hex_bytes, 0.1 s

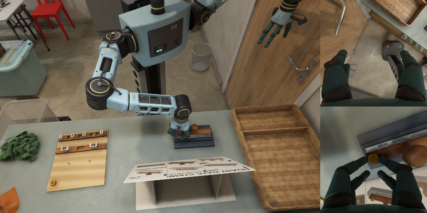R 56 785 429, -1 100 0, 97 1 -25, 22, tips 18 -19 131, 19 19 131, -19 17 130, -19 -16 130. L 507 516 778, 0 100 0, -84 0 -55, 112, tips 19 66 131, 19 -66 131, -19 -66 131, -19 66 131. Base. Camera 863, -4 80 60, 100 5 0

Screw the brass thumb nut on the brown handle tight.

8067D48027EB806A95F2B8008347F38007C77E68007C17ED80083F7ED800800800800800800000800800800800800800800800800800800800800800800
